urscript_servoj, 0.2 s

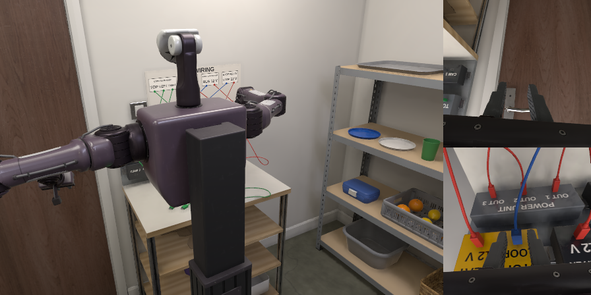R joints 87 60 -89 55 -57 1 87, 670 -526 225, 52 -2 -86, 4 100 0, 29. L joints 86 104 -107 125 -22 -12 86, 485 367 210, 74 -18 -65, 23 97 -1, 31. Torso joints 784. Base. Camera -783 367 792, 81 -46 -36, -50 -87 -2
servoj([1.5268, 1.0523, -1.5482, 0.9676, -0.9980, 0.0183, 1.5244]) # right
rq_move(188) # right
servoj([1.5007, 1.8085, -1.8624, 2.1872, -0.3753, -0.2080, 1.5004]) # left
rq_move(184) # left
set_torso([0.784])
set_base([0.000, 0.000, 0.0000])

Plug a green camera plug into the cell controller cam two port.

servoj([1.5164, 1.2079, -1.5111, 1.1940, -1.0253, -0.0257, 1.5745]) # right
set_base([0.000, 0.000, 0.0002])
